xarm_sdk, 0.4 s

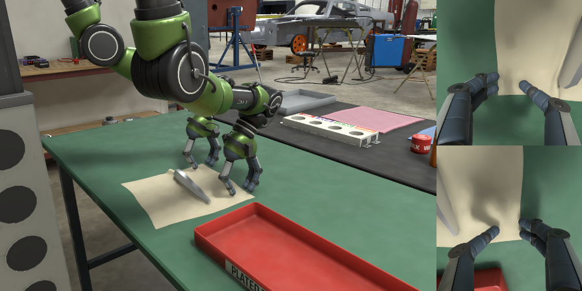R 389 -142 22, 1 0 -100, 98 -22 1, 32, tips 0 -25 146, 12 24 146, -12 24 146. L 431 54 22, 1 0 -100, -98 21 -1, 33, tips 0 25 146, 12 -25 146, -12 -25 146. Base. Camera -230 -706 450, 65 68 -35, 72 -70 -2
right.set_servo_cartesian([389.0, -142.2, 21.6, 179.5, -0.1, 77.5])
right.set_gripper_position(217)
right.move_thumb(0.0, -25.2, 145.7)
right.move_index(11.5, 23.9, 146.5)
right.move_middle(-11.5, 24.4, 146.3)
left.set_servo_cartesian([430.8, 53.7, 22.1, -179.6, 0.2, -102.3])
left.set_gripper_position(223)
left.move_thumb(0.0, 25.2, 145.6)
left.move_index(11.5, -25.0, 146.3)
left.move_middle(-11.5, -25.0, 146.3)
base.move(0.0, 0.0, 0.0)

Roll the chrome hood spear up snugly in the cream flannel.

right.set_servo_cartesian([385.0, -140.4, 14.6, 181.0, -0.1, 77.5])
right.set_gripper_position(123)
right.move_thumb(0.0, -17.0, 145.6)
right.move_index(11.5, 17.4, 146.5)
right.move_middle(-11.5, 18.1, 146.3)
left.set_servo_cartesian([427.1, 54.7, 15.5, -180.6, -0.1, -102.4])
left.set_gripper_position(132)
left.move_thumb(0.0, 17.1, 145.6)
left.move_index(11.5, -18.5, 146.3)
left.move_middle(-11.5, -18.5, 146.3)
base.move(0.0, -0.1, 0.0)
